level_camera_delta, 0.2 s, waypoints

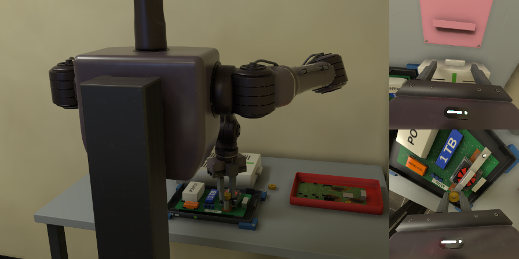R 81 590 1210, 0 100 0, 92 0 39, 25. L -79 579 1561, 0 100 0, 29 0 96, 85. Base. Camera 1503, -1 30 95, 100 3 0

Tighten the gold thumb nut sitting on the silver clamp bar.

R500499501500551500495 L500501500 B500500500
